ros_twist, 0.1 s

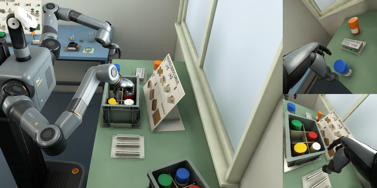R 522 -15 1101, 0 1 -100, 68 74 0, 38, tips 17 9 124, 27 84 125, 6 44 75, -13 40 66. L 398 487 1023, 0 1 -100, -43 -90 0, 49, tips 17 -2 123, 28 -90 125, 6 -44 75, -13 -40 67. Base. Camera 649 -1011 1894, -3 79 -61, 100 7 4

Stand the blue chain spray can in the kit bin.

right_twist: {linear: {x: 0.000, y: 0.000, z: 0.000}, angular: {x: 0.00, y: 0.00, z: 0.00}}
right_gripper: {position: 0.038}
right_thumb: {thumb_x: 0.000, thumb_y: 0.000, thumb_z: 0.000}
right_index: {index_x: 0.000, index_y: 0.000, index_z: 0.000}
right_middle: {middle_x: 0.000, middle_y: 0.000, middle_z: 0.000}
right_ring: {ring_x: 0.000, ring_y: 0.000, ring_z: 0.000}
left_twist: {linear: {x: 0.001, y: 0.001, z: -0.079}, angular: {x: 0.04, y: -0.08, z: 0.09}}
left_gripper: {position: 0.049}
left_thumb: {thumb_x: 0.000, thumb_y: 0.000, thumb_z: 0.000}
left_index: {index_x: 0.000, index_y: 0.000, index_z: 0.000}
left_middle: {middle_x: 0.000, middle_y: 0.000, middle_z: 0.000}
left_ring: {ring_x: 0.000, ring_y: 0.000, ring_z: 0.000}
cmd_vel: {linear: {x: 0.000, y: 0.000}, angular: {z: 0.00}}
